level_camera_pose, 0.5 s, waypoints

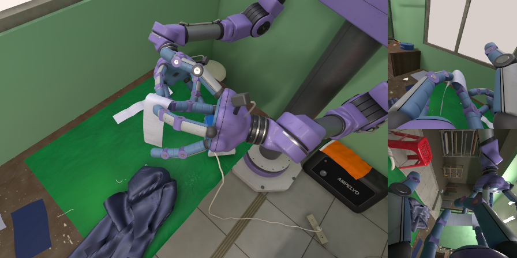R 9 506 402, 31 15 -94, -61 -73 -31, 195, tips 0 -110 179, 20 0 179, 0 109 179, -19 0 179. L -43 369 278, -97 1 23, 11 -85 52, 195, tips 0 110 179, 10 0 178, 0 -110 179, -9 0 178. Camera 810, 5 85 53, 100 -6 0
R502627351531515406439427469195t500500500i500500500m500500500r500500500 L489592319403501523511415552195t500500500i500500500m500500500r500500500

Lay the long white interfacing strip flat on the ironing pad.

R499620347523489403417447486195 L489592319403501523512415552195i495500498r504500499
